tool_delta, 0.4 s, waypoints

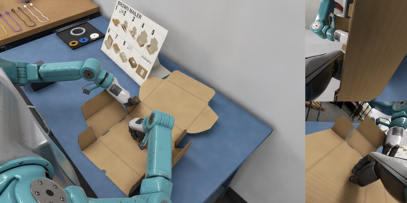R -54 779 519, 0 100 0, -68 0 73, 11, tips 16 35 124, 21 60 125, 4 61 125. L -87 722 665, 40 83 38, -69 0 73, 0, tips 14 -39 124, 20 -50 125, 4 -51 124. Base. Camera 1597, 0 73 68, 100 0 0

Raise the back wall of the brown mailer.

R500498505500500500503t498497500i500500501m500500500 L533499489500507499500t505471486i499521489m501508496 B500500500
